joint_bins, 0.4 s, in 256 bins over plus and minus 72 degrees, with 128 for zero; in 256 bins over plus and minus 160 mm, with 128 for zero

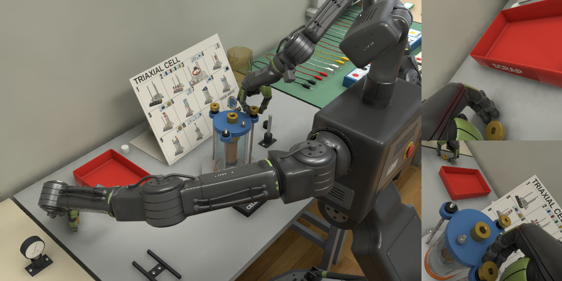R joints 142 20 -116 129 87 -47 79, 349 16 229, 1 -3 -100, 84 54 -1, 19, tips 15 29 124, 24 63 125, 5 63 125, -10 43 56, -22 42 51. L joints 84 59 -109 42 142 -52 -66, 561 525 15, 0 -1 -100, -87 50 0, 38, tips 15 -20 124, 24 -73 125, 6 -73 125, -10 -40 66, -22 -39 59. Torso joints 363. Base. Camera -288 909 965, 53 -59 -62, -74 -67 1

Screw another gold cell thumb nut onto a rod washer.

132 99 134 113 152 85 197 13 128 128 128 128 128 128 128 128 128 128 128 128 128 128 128 128 128 128 128 128 128 128 102 128 128 128 128 128 128 128 128 128 128 128 128 128 128 128 128 128 128 128
